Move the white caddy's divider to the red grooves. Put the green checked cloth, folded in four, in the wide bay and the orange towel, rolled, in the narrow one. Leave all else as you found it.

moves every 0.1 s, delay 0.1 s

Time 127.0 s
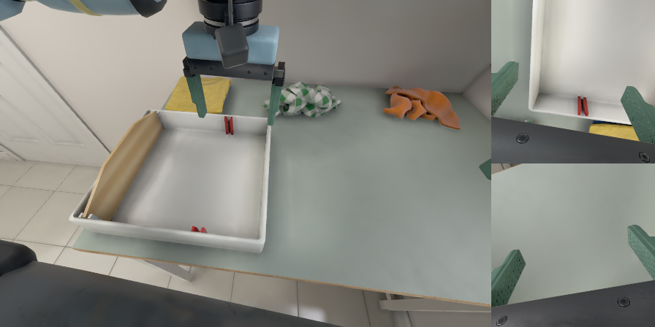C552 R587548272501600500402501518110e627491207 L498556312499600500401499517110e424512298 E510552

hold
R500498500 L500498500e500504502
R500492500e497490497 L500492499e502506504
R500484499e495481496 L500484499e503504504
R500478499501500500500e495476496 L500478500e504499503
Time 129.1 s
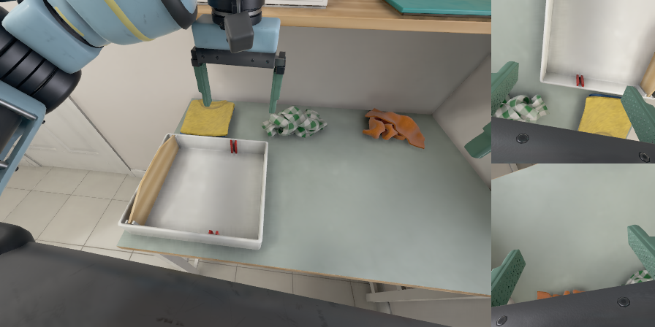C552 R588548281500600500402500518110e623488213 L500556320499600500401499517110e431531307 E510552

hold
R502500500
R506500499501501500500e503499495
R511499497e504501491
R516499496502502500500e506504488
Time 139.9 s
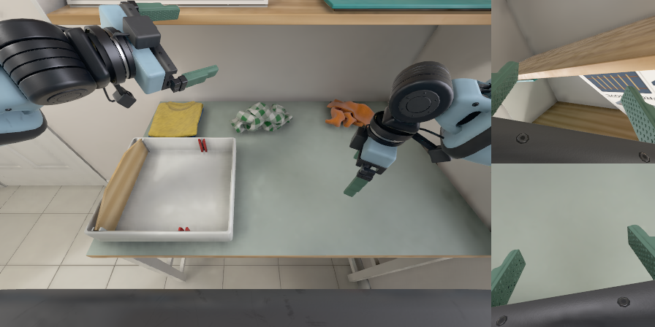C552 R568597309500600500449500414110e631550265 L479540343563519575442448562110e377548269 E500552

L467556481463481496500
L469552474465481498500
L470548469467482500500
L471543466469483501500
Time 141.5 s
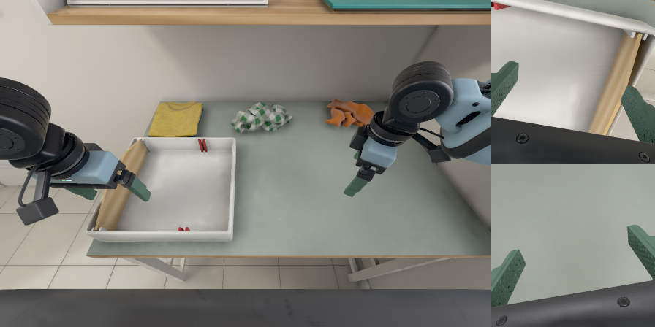C552 R568597309500600500449500414110e631550265 L436593292503600506400503504110e366549254 E500552

L495501492496498502500
hold
hold
L500500500
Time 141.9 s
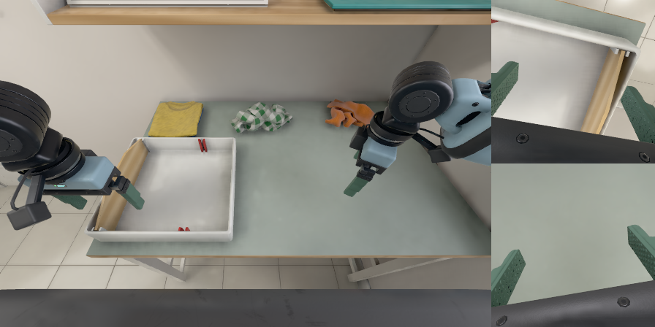C552 R568597309500600500449500414110e631550265 L433593288500600500400500500110e366549253 E500552

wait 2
L492502516500500500483
L484505531500500500465
L481506537
L481506537500500500471
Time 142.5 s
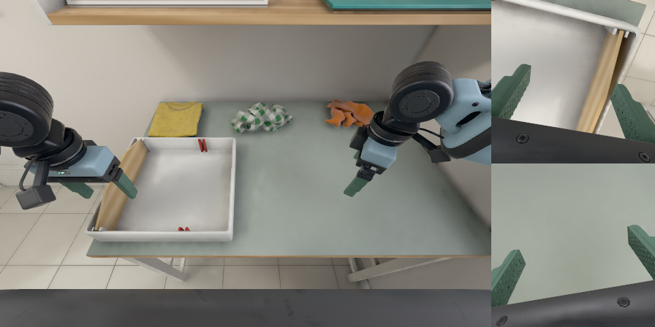C552 R568597309500600500449500414110e631550265 L429595297500600500400500500079e366550253 E500552

L481505537
L481505537501500500479
L481506537
L483506534
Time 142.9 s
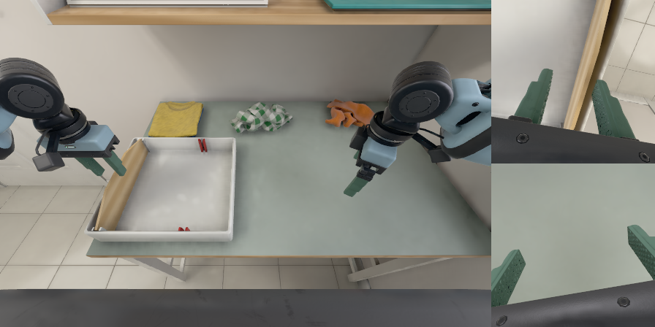C552 R568597309500600500449500414110e631550265 L420597313500600499400500500040e368551257 E500552

L490503521
hold
hold
L500500500
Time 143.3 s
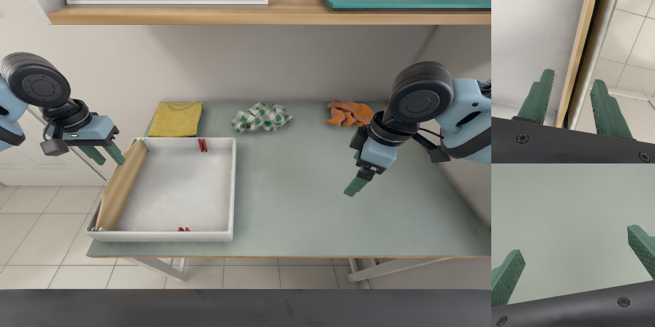C552 R568597309500600500449500414110e631550265 L417598320500600500400500500040e370552260 E500552

L499502500500500500497
L498509500
L498517500500500501495
L498521500
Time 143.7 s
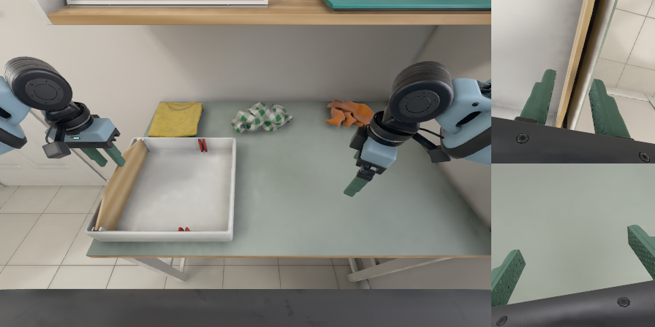C552 R568597310500600500449500414110e631550265 L416601320500600500400500500034e370553259 E500552

L499522500501500500497
L499523500
L500522500e500504499
L500513500
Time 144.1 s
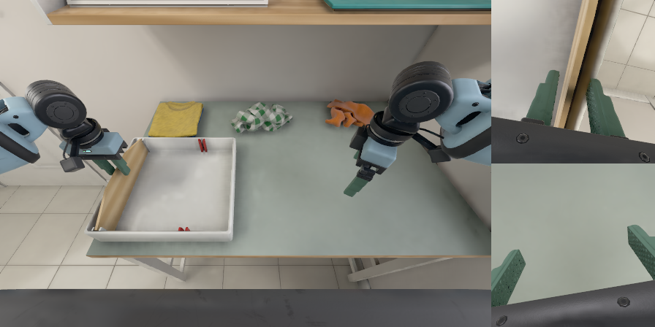C552 R568597309500600500449500414110e631550265 L416611320500600501400500500031e370556259 E500552

L500505500
hold
hold
L500505500499500499470
hold
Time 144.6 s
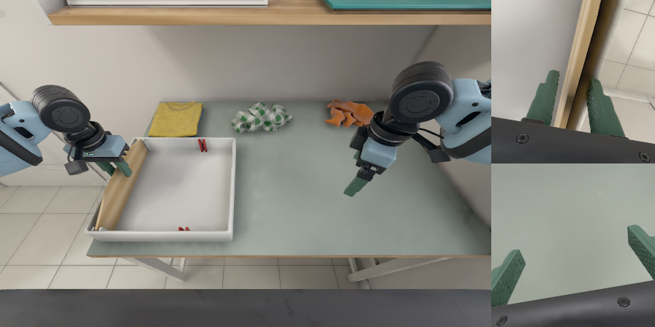C552 R568598310500600500449500414110e631550265 L416612321499600501400499500031e370556259 E500552

L501505500500500499500
hold
hold
hold
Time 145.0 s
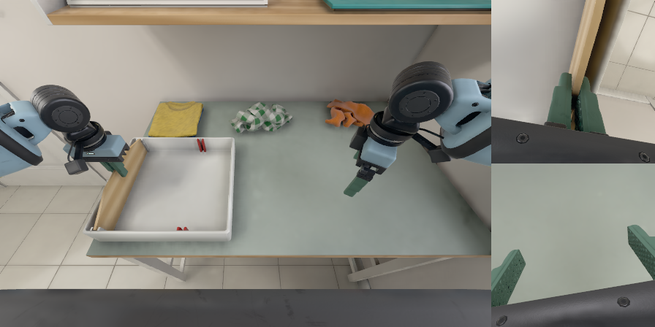C552 R568597310500600500449500414110e631550265 L416612321500600501400500500006e370556259 E500552

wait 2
L500492499
L500481499
L501472500
L502472499
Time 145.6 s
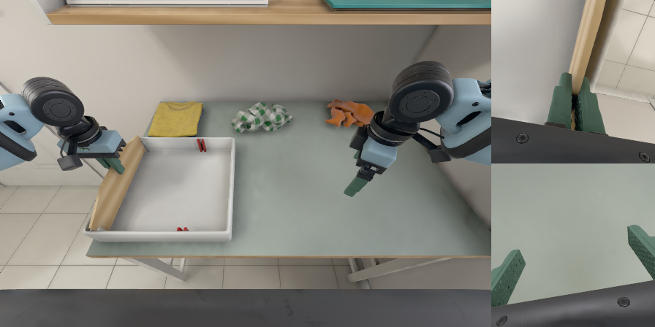C552 R568597309500600500449500414110e631550265 L416607320500600501400500500006e370555258 E500552

L505473500
L512476500
L527482500499501499500
L540490500e516498522
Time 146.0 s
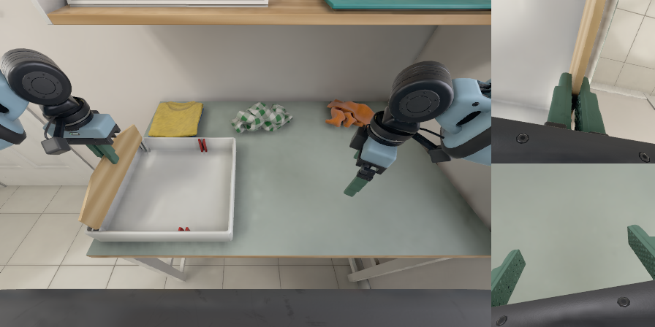C552 R568597310500600500449500414110e631550265 L420596320500600500400500500006e371552261 E500552

L547496500e521500526
L550499500e524502527
L550500500e527502528
L550500500e529501527
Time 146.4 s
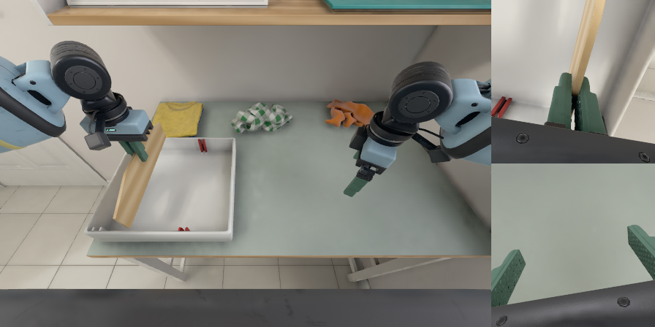C552 R568598310500600500449500414110e631550265 L440595320500600500400500501006e380552271 E500552

L549501500e530502525
L545502500e530502522
L537506499
L527508500
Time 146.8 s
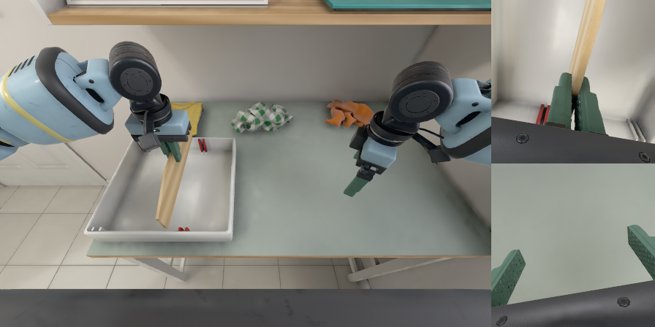C552 R568598310500600500449500414110e631550265 L461595320500600500400500501006e393553283 E500552

L514506500
hold
hold
L500500500
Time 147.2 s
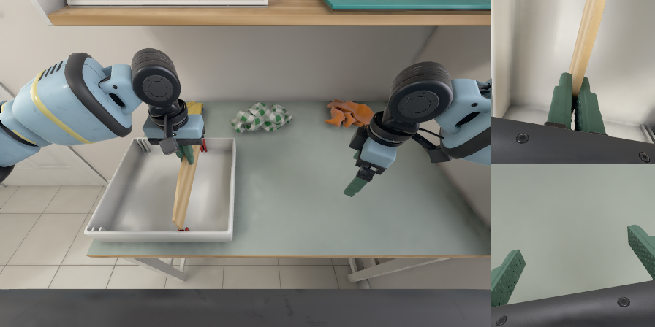C552 R568598310500600500449500414110e631550265 L466597320500600500400500501006e399554286 E500552

hold
L501501500
L500503500
L500505500500499500500
L500505500
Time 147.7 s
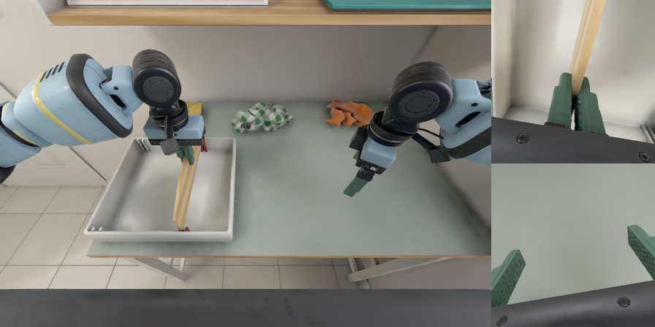C552 R568598310500600500449500414110e631550265 L466598320500600500400500501006e399555286 E500552

L500505500
L500506500
L500507500
hold
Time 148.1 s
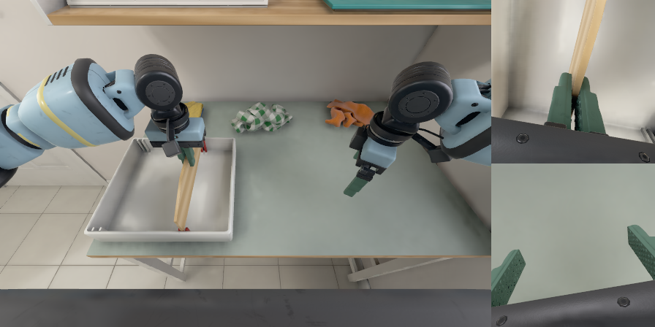C552 R568598310500600500449500414110e631550265 L466600321500600499400500500006e399556286 E500552

hold
L500502498
L500509498
L500516498
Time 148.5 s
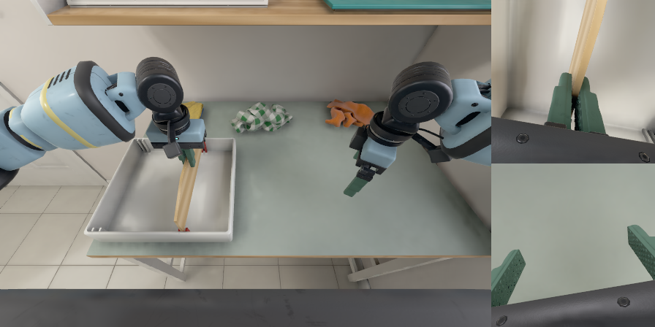C552 R568598310500600500449500414110e631550265 L466601321500600500400500500006e399556285 E500552

L500519498501500500500
L500519498
L499524498
L499523498
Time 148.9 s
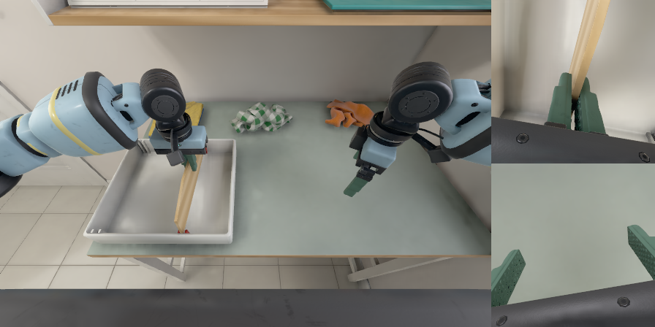C552 R568598310500600500449500414110e631550265 L466606321500600501400500500006e398559285 E500552

L499521499
L499520499
L499520499
L499514499
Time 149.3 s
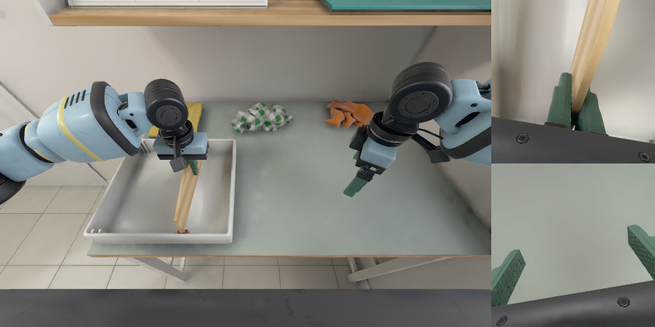C552 R568598310500600500449500414110e631550266 L466611321500600501400500500006e398561285 E500552

hold
hold
L500500501500500500500
hold
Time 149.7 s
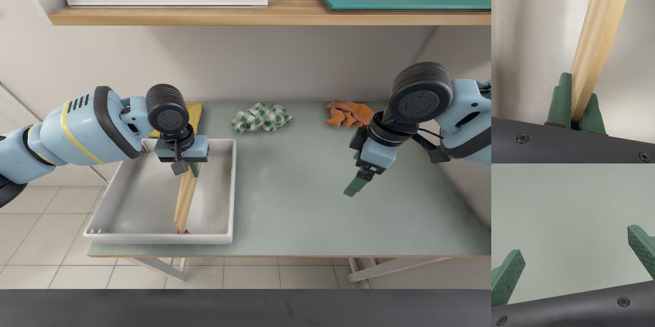C552 R568598310500600500449500414110e631550265 L466612320500600501400500500006e398562284 E500552

hold
hold
L499504500500500500510
L498508499499500500526
L498508499
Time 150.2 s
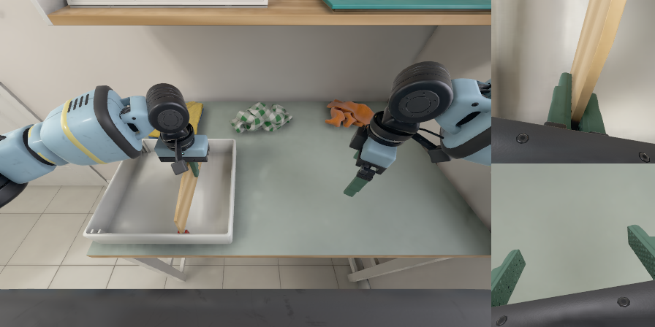C552 R568598310500600500449500414110e631550265 L466612320500600501400500500011e398562284 E500552

L499500500500500500510
L500482501
R499500499500499500491 L501467502500502500500
R496501496500497500500 L502471506501509501500
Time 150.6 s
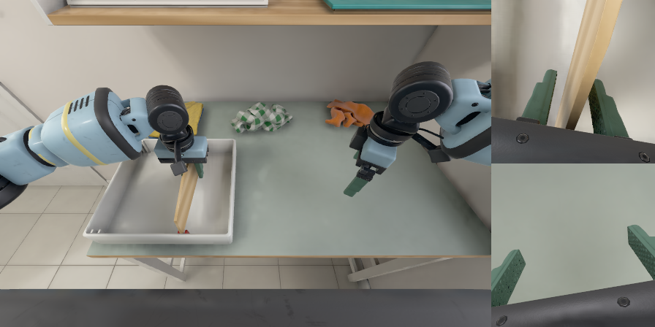C552 R568598310500600500449500414110e631550265 L466611320500600500400500500035e398562284 E500552

R492502493500495500476 L503484512502516502500
R488503490500493500500 L505498518504522503500
R486503488500491500483 L506507522505528503503
R485504487500490500500 L507511524506530503500e511497506
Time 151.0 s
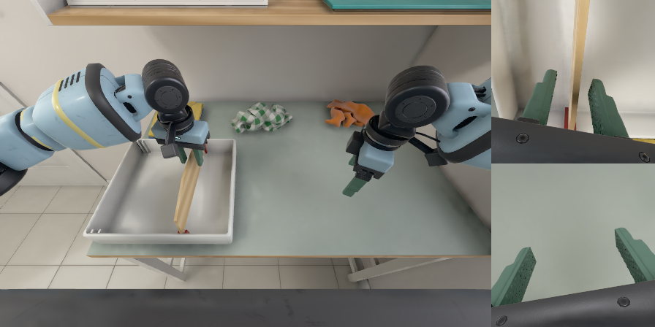C552 R565598307500600500456500410086e630551266 L467603325498600504403497522035e401557287 E500552

R485504487500490500483 L507511524506530503500
R485503487500490500500 L507511524506531503500
R485503487500490500483 L508512524506531503500
R485504487499490500500 L508512524505530503500
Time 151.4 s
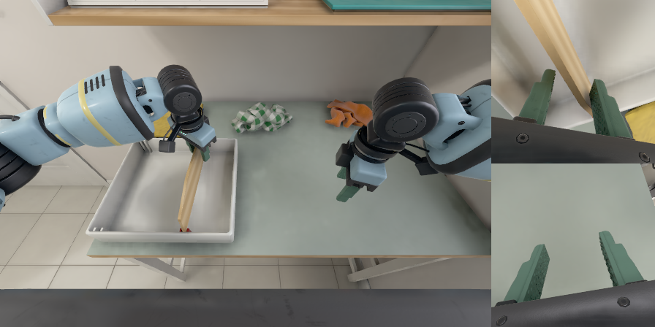C552 R559600301500600500470500405055e628552268 L470608336497599513423490563039e406557289 E500552

R486504488499491500500 L509511523505528503500
R491502493500494501500 L505507514504518502503
L502504505
R500500500500500500500
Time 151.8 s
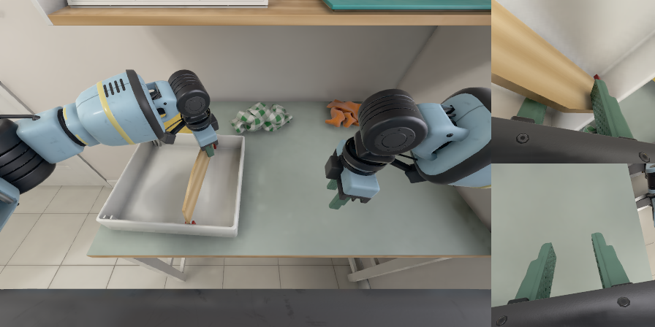C552 R553601296500600500482500402040e626553271 L473612344499598520452482586042e410558291 E500552

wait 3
L500501500500501500497
hold
B502499500
B504498500
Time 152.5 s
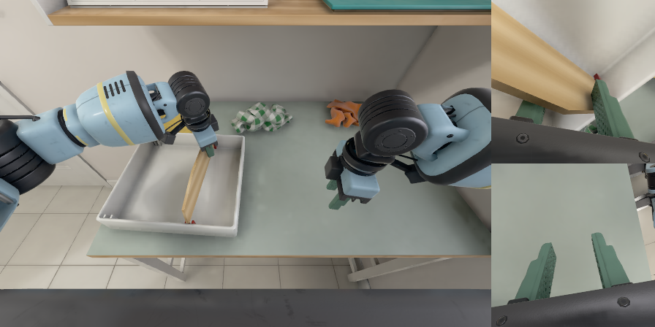C552 R553601296500600500482500402040e626553271 L473612345499598521453481586042e410558291 E500552

R500500501 B505498500
B506498500
B507497500
B508497500
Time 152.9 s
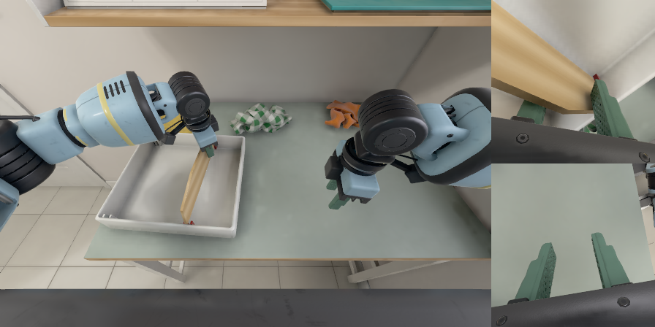C552 R553601296500600500482500402040e625553271 L473612344499598521453481586041e409558291 E500552

B508497500
B509496500
B509496500
B509496499
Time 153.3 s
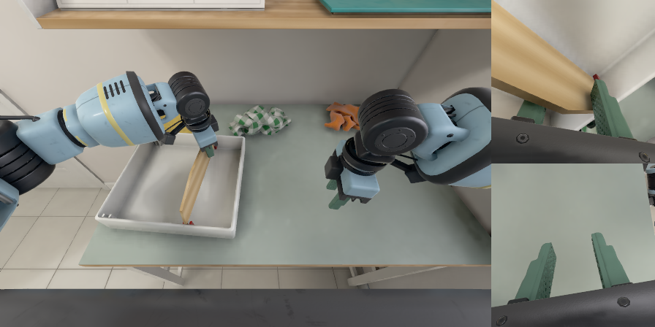C552 R553601296500600500482500402040e626553271 L473612344499598521453481586041e410558291 E500552

B509496499
B509496500
B509496500
B508497500
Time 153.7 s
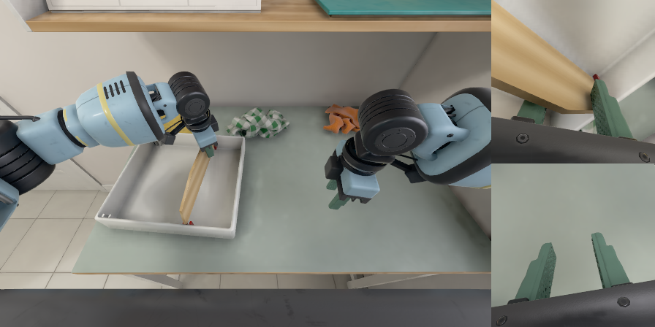C552 R553601296500600500482500402040e626553271 L473612344499598521453481586041e410558291 E500552

B507497500
B506498500
B505498500
B503498500
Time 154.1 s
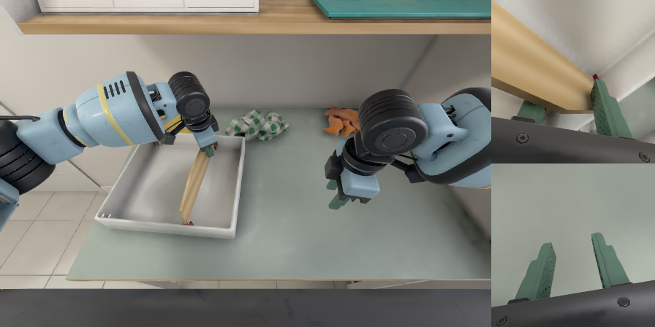C552 R553601296500600500482500402040e626553271 L473612344499598521453481586041e410558291 E500552

B502499500
hold
hold
B502499500
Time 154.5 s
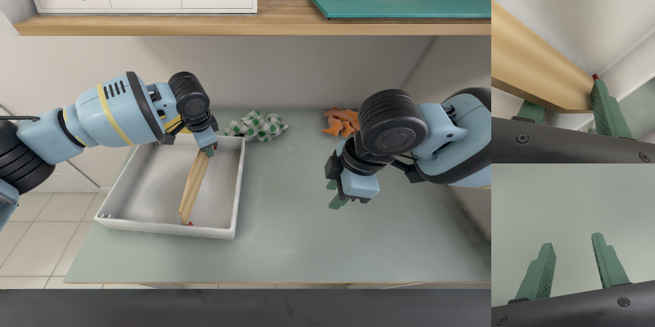C552 R553601296500600500482500402040e625553271 L473612344499598521453481586041e409558290 E500552

B504498500
B505498500
B506498500
B507497500
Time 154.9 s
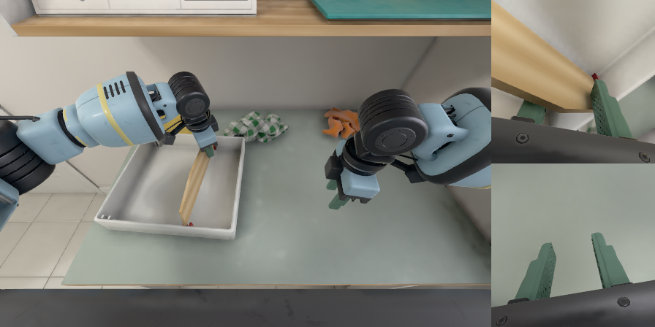C552 R553601296500600500482500402040e625553271 L473612344499598521453481586041e409558290 E500552

B507497500
B508496500
B509496500
L502500502500502499508 B509496500
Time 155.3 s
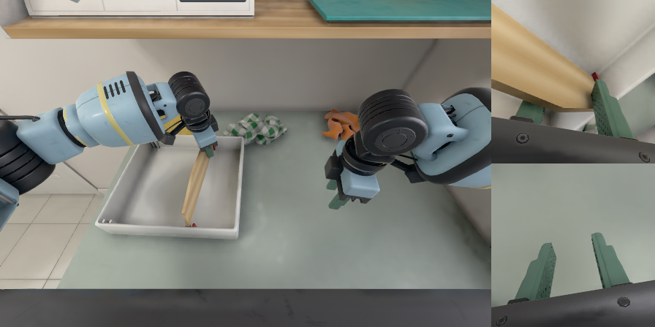C552 R553601296500600500482500402040e626553271 L473612344499598520452481586043e410558291 E500552

B509496499
B510496499
B510496500
B509496500
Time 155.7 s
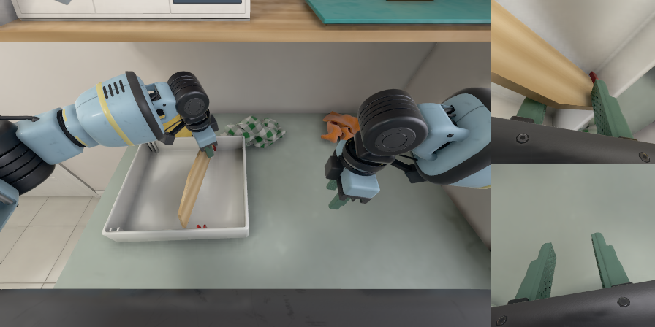C552 R553601296500600500482500402040e626553271 L473612344500598520452482586041e409558290 E500552

B507497500
B506497500
B506498500
B505498500
